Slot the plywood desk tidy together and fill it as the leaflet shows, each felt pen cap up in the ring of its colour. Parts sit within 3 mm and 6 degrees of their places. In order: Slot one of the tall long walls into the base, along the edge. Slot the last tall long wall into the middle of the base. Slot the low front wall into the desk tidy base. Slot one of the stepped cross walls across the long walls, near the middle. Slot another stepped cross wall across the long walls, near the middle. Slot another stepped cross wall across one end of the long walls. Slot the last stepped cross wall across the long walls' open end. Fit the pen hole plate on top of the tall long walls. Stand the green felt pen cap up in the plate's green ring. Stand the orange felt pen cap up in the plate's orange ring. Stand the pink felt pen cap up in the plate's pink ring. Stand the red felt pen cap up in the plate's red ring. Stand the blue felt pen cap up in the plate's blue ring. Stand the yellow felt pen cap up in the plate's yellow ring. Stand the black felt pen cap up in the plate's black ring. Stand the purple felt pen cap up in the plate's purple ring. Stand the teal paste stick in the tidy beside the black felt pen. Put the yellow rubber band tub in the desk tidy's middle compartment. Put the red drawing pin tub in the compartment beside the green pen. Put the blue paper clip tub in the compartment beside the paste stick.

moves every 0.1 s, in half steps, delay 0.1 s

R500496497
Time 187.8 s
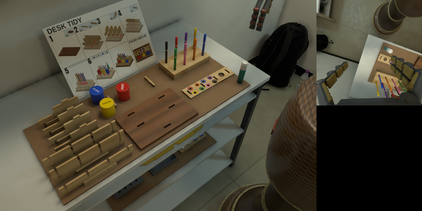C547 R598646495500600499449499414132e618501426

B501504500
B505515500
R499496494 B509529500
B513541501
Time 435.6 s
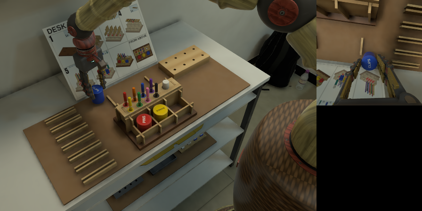C547 R437686442500600501433501426052e512555397

R571434501
R591444505
R600450514
R600452520
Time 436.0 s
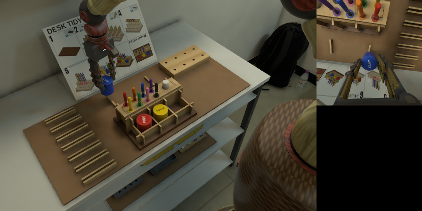C547 R451673442499600500433500426052e522539396

R599452521
R599450521
R600450517
R601450513
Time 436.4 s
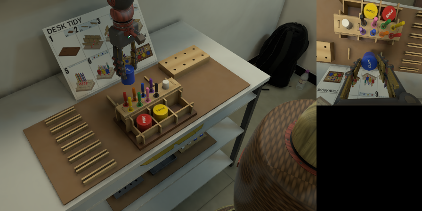C547 R472663446499600500433499426052e535525396

R602452501
R603458488
R599470467
R593486447498498496500
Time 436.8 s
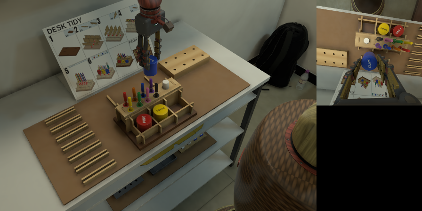C547 R494654447499600500433499426052e550513392

R580498431
R563508423
R545524429
R531538443
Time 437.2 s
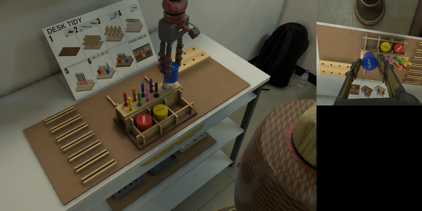C547 R511653433500600500434500425052e559505384

R518536463
R509524479
R505508491
hold
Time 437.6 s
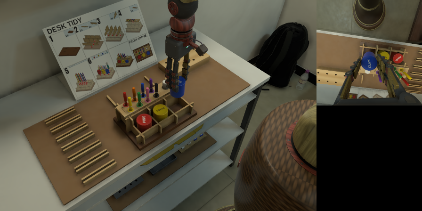C547 R515661425501600499434500425052e559506383

R504496498
hold
hold
hold
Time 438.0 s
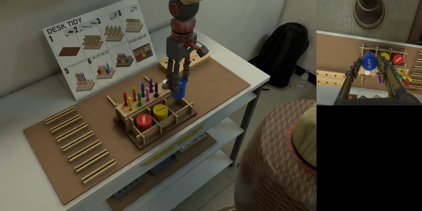C547 R516661424500600499434500425052e559506383

hold
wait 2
R501512498
R500528497
R500528497
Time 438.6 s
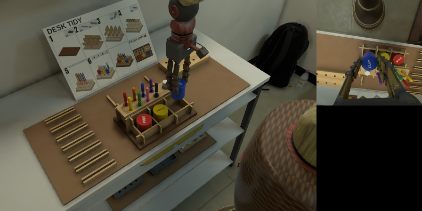C547 R516664424501600499434500425052e558507383

R500520500
R502524501502502501500
R500534503
R499538502
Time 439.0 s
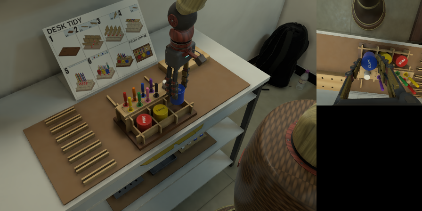C547 R515670424501600499433500426052e555511386

R499536502
R501536498
R503536497
R503534497
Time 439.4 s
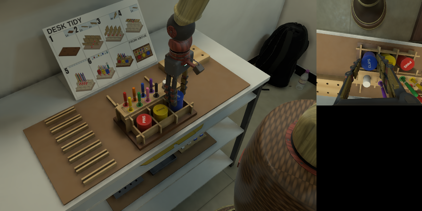C547 R515679425501600499433500426052e551517390

R503526500
R503518500
R501510498
R501504498
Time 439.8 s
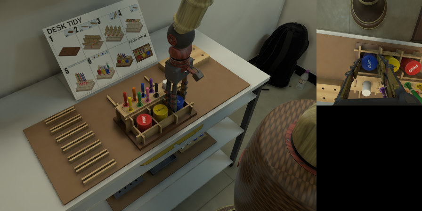C547 R515684425500600500433500426052e548521393

hold
hold
R501504498500500500510
R501504498500500500508
hold
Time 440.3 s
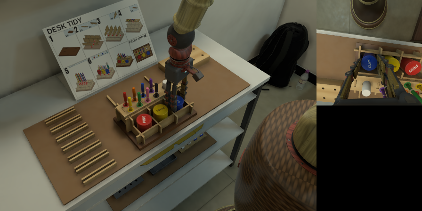C547 R515685425500600500433500426052e548521393

hold
hold
hold
hold
